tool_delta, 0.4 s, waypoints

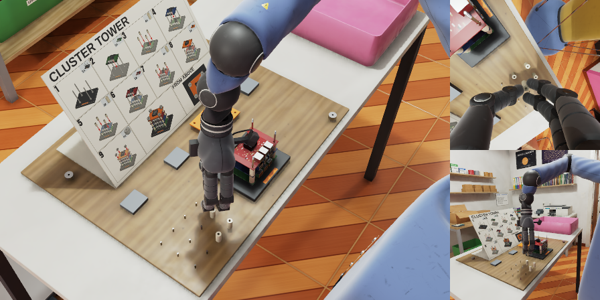R -26 987 659, -6 98 -21, 24 -20 -95, 0, tips 0 -13 176, 15 12 178, -15 6 176. Camera 1088, 0 78 62, 100 0 0

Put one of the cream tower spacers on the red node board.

R534432436500501500501t500504498i500494498m500501500
